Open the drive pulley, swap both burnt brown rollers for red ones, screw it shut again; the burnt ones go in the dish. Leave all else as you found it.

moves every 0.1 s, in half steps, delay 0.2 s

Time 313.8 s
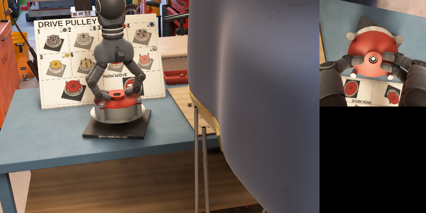C525 R467613509499600499404499471042t500467659i515532661m485531660e560486545

R498460498
R500450498
R500452498e501462496
R498464498502500498500e495454493
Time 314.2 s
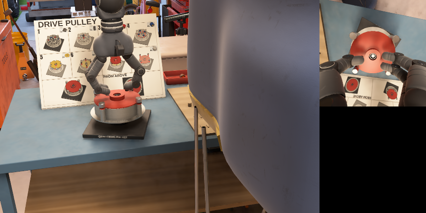C525 R467607509499600499404499471042t500467659i515532660m485531660e560483545

R498480498e491470492
hold
hold
hold
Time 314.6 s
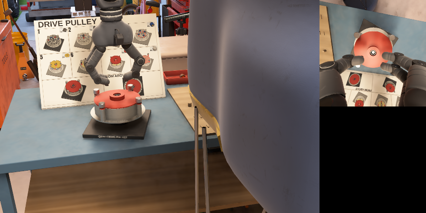C525 R467601509500600501404500471042t500467659i515532660m485531660e560475544

Rt500498502i500502502m500502502
R499498496t500488511i500513511m500513511
Rt500467519i500534519m500534519
Rt500451515i500549515m500549515
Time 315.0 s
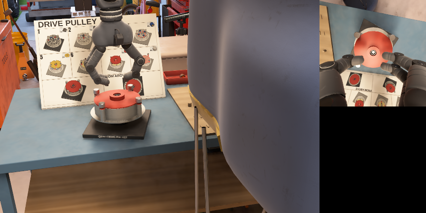C525 R467601509500600500404500471045t500466660i515533661m485533662e560474544

Rt500456506i500542506m500542506
hold
Rt500490498i500509499m500509499
Rm500503499
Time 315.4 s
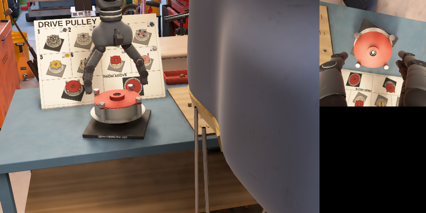C525 R467601509500600500404500471150t500413678i515586679m485586679e560475544

hold
R500496498500494500500t500507500i500492500m500493500
R500494500500484500500t500512500i500488500m500488500
R502494502500464500500t500511499i500490499m500489499
R505494505498438500500t500509499i500490499m500490499
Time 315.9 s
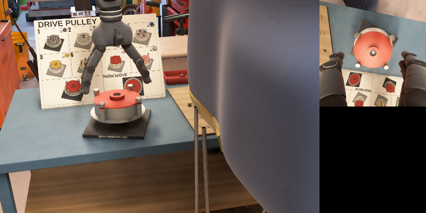C525 R467601509500600500405500470152t500408677i515590678m485590678e560474544

R507494507498416500500t500507500i500489500m500489500e499466494
R506494509500406500500t500506500i500488500m500488500e498458491
R506494509500402500500t500506500i500488500m500488500e496458489
R506496509500400500500t500507500i500489500m500488500e496460489
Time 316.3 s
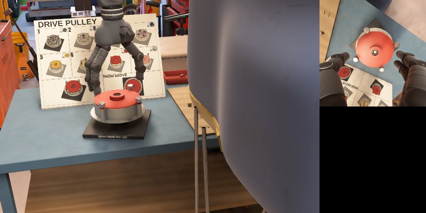C525 R468600510500600500426500433126t500424677i515573678m485573678e560469543

R508496510500400500500t500507500i500488500m500488500e498460489
R508496510500402500500t500508500i500488500m500488500e495460487
R508496510500402500500t500509500i500488500m500488500e493460484
R508496510498400500500t500509500i500488500m500488500e495460485
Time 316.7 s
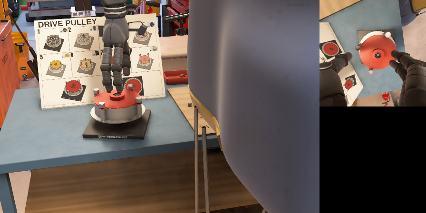C525 R470600512500600500490500400103t500432677i515558678m485558678e559460540

R510496510498400500500t500510500i500488500m500488500e495462485
R510496510500402500500t500510500i500488500m500488500e491462482
R508496510500402502500t500509500i500488500m500488500e491462482
R508496510500400502500t500511500i500488500m500488500e490462480
